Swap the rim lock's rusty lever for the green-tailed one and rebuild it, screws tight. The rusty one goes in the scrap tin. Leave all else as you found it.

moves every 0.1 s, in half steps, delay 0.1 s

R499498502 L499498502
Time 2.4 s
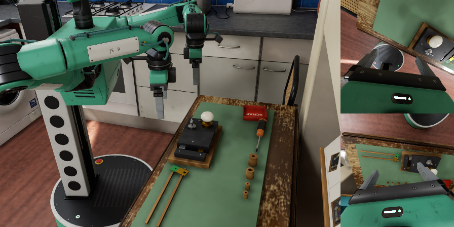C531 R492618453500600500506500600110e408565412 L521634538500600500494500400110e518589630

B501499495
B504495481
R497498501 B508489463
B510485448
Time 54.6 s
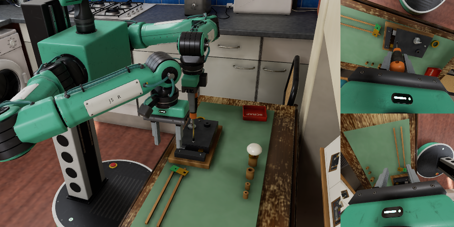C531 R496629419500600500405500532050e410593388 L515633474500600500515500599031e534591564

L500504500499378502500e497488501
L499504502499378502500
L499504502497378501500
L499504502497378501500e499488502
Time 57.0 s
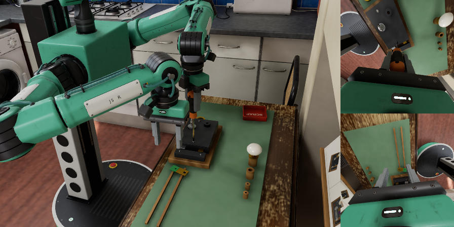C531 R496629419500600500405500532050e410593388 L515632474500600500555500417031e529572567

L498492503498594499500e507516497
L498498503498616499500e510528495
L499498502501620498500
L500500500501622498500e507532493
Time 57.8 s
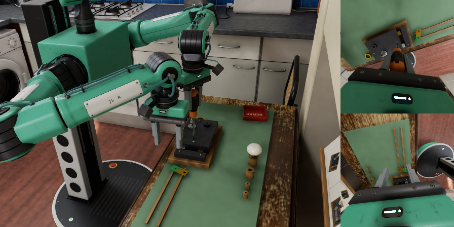C531 R496629419500600500405500532050e410593388 L515631474500600500411500455031e532582566

L499498502500622500500e503520495
L499498502500622500500
L497498501501622498500
L496498502501620498500e502520494
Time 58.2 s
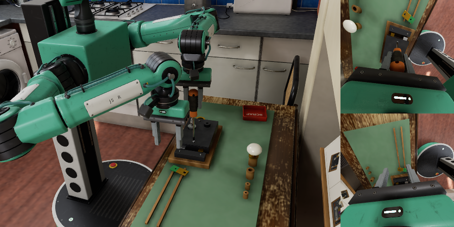C531 R496629419500600500405500532050e410593388 L515631474500600500405500531031e533585565

L498498503500622500500
L498498503498622499500e502514497
L498498503498622499500
L498498503500622500500
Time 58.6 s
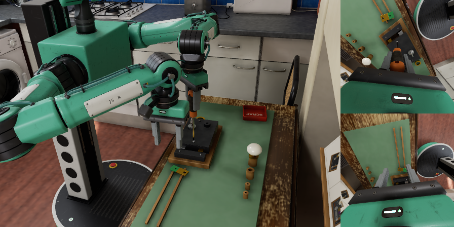C531 R496629419500600500405500532050e410593388 L515631474500600500465500594031e533589564

L498498503500622500500e500512493
L499498502498622499500
L498498503499622497500
L498498503501620498500e500514496
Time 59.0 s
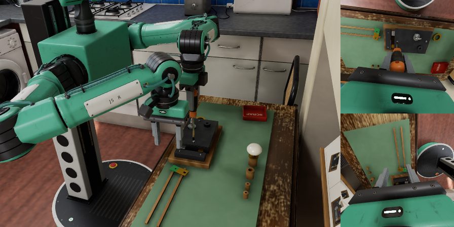C531 R496629419500600500405500532050e410593388 L515631474500600500551500586031e534591564

L498498503500612500500
L499504502500568500500
L501512503500514500500
L499510502500450500500e498496499
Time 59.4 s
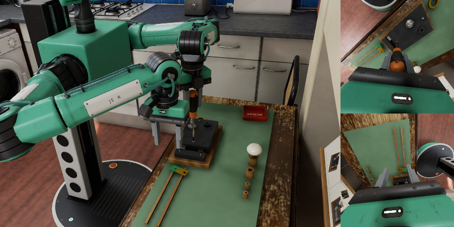C531 R496629419500600500405500532050e410592388 L515632474500600500591500541031e534595563

L499508502500404500500e499492502
L499506502500384500500e499492502
L499506502499378502500
L499506502499378502500
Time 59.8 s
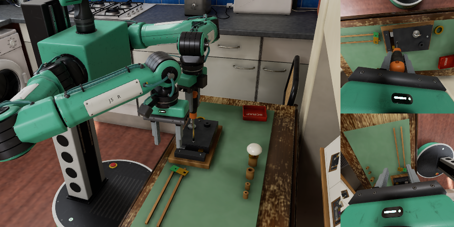C531 R496629419500600500405500532050e410593388 L515633474500600500536500593031e534592564

L499506502500378500500e498494499
L499506502500378500500
L499506502500378500500e499492502
L500506500499376502500
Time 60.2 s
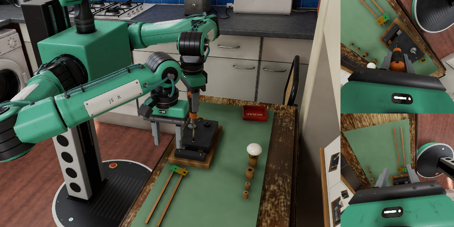C531 R496629419500600500405500532050e410593388 L515633474500600500461500592031e534590564

L502506501499378502500e497486501
L501506503499376502500
L499506502498376499500
L499504502498378499500
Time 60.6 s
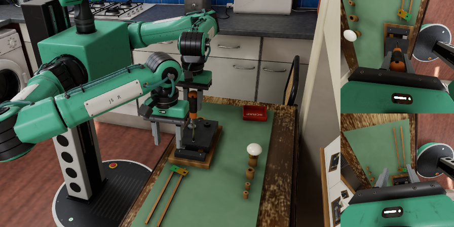C531 R496629419500600500405500532050e410593388 L515633474500600500404500527031e533587565

L501504503499378502500e497486501
L501504503499378502500
L501504503498376499500
L501504503498376499500e496482502
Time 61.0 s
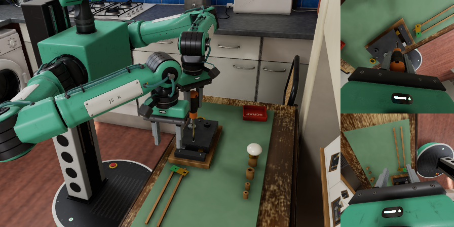C531 R496629419500600500405500532050e410593388 L515633474500600500418500443031e532584565

L501504503500378500500
L501504503500378500500e493476500
L500504504500376500500
L500504504498376499500
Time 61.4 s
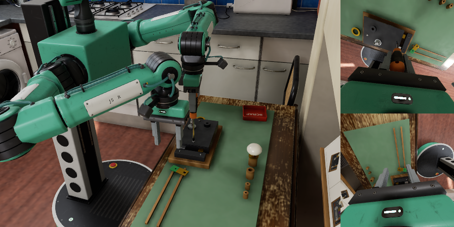C531 R496629419500600500405500532050e410593388 L515633474500600500504500400031e531578566

L498504503500386500500e492478502
L498504503500428500500
L499504502500472500500
hold
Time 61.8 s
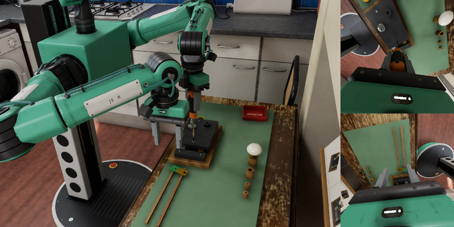C531 R496629419500600500405500532050e410593388 L515633474500600500555500416031e530574567

hold
L498496503
L497488505498508499500
L500488504498548499500
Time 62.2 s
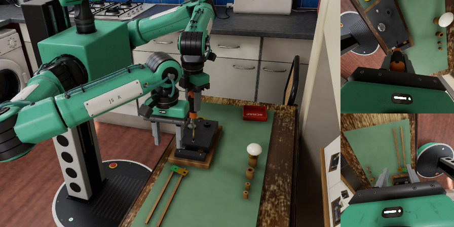C531 R496629419500600500405500532050e410593388 L515632474500600500555500417031e530574567

L501492503501594498500
L499498502501618498500e505524492
L497498501501620498500
L499498502500622500500
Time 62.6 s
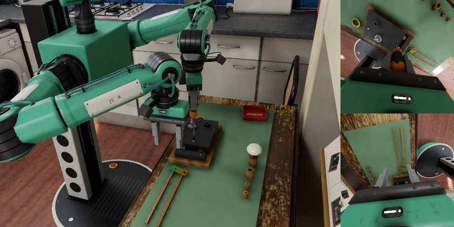C531 R496629419500600500405500532050e410593388 L515631474500600500490500400031e531577567

L499498502500622500500e506526494
L499498502500620500500
L499498502501622498500
L499498502501622498500e503520492
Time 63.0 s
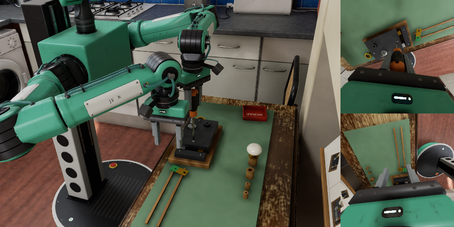C531 R496629419500600500405500532050e410593388 L515631474500600500411500455031e533584565

L499498502498622499500
L497498501498622499500e502516497
L499500502500620500500
L498498503501620498500
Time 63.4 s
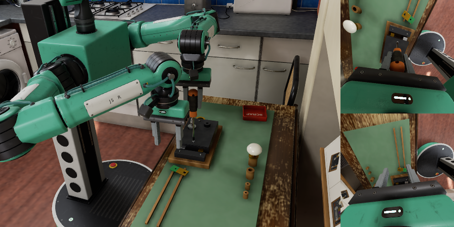C531 R496629419500600500405500532050e410593388 L515631474500600500409500541031e533587565

L498498503501622498500e500512493
L498498503498622499500
L498498503498620499500
L498498503500622500500e500514496
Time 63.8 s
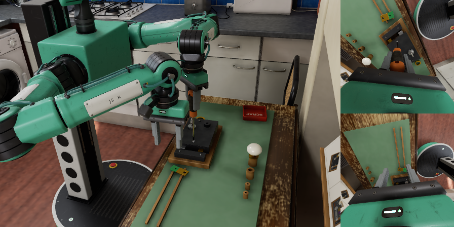C531 R496629419500600500405500532050e410593388 L515631474500600500465500594031e533589564

L499498502501622498500
L499498502499622497500
L498498503498622499500e500510496
L498496503500622500500
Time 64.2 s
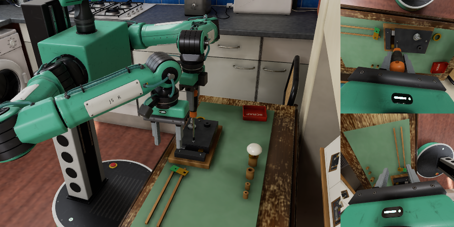C531 R496629419500600500405500532050e410593388 L515631474500600500551500586031e534593564

L498498503500612500500
L498506503500568500500
L499510502500514500500
L499508502500450500500e500500500
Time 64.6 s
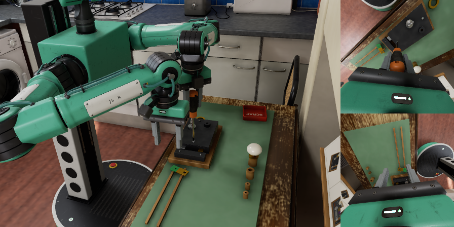C531 R496629419500600500405500532050e410593388 L515632474500600500592500539031e534595564

L499508502500404500500e498492499
L499506502500384500500e499492502
L499506502500380500500
L499506502499378502500
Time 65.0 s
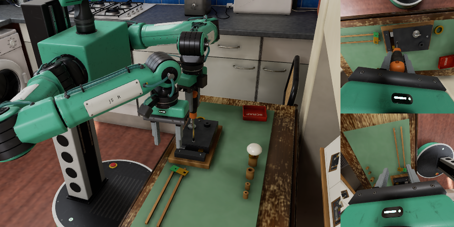C531 R496629419500600500405500532050e410593388 L515632474500600500547500588031e534593564

L499506502499378502500e501496503
L499506502499376502500
L499506502500378500500
L499506502500378500500e497488501
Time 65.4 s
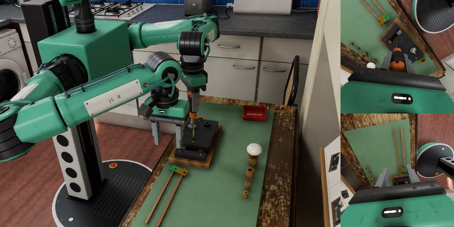C531 R496629419500600500405500532050e410592388 L515632474500600500461500592031e534591564

L502506501499378502500
L501506503499378502500
L501506503500378500500e499492502
L501506503500378500500
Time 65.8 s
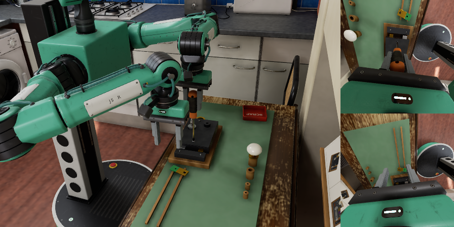C531 R496629419500600500405500532050e410593388 L515632474500600500404500528031e533589565

L501506503500378500500e498486503
L501506503500378500500
L501506503500378500500
L500504504500376500500e496484502
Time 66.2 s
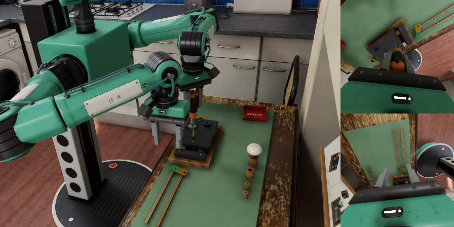C531 R496629419500600500405500532050e410593388 L515632474500600500418500443031e533585565

L500504504498378499500
L500504504500378500500e495480504
L500504504500378500500
L500504504500376500500e493476500
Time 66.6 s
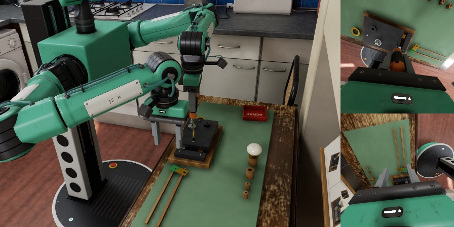C531 R496629419500600500405500532050e410593388 L515632474500600500505500400031e532580566

L498504503500386500500
L498504503500428500500
L498504503501472498500
hold
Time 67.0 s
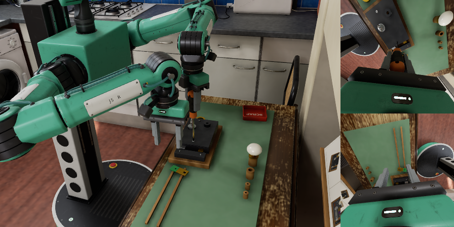C531 R496629419500600500405500532050e410593388 L515632474500600500556500417031e531576567

hold
L501496503
L501488503500508500500
L501488503500550500500
L498492503501596498500e503516495
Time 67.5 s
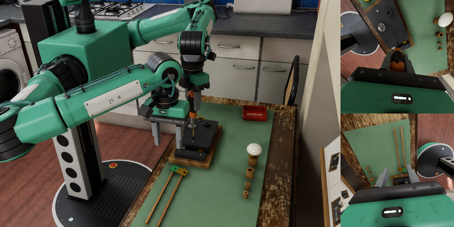C531 R496629419500600500405500532050e410593388 L515632474500600500554500416031e531576567

L499498502501618498500e504522493
L499498502500620500500
L499498502500620500500e506526494
L499498502500620500500
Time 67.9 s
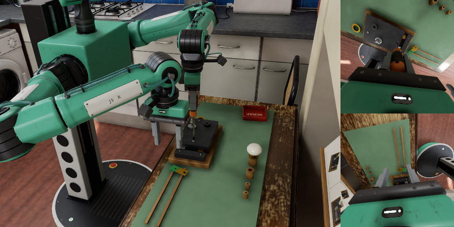C531 R496629419500600500405500532050e410593388 L515631474500600500479500402031e532581566

L497498501500622500500e503520492
L497498501500622500500
L499498502499622497500
L499498502498620499500e502518494
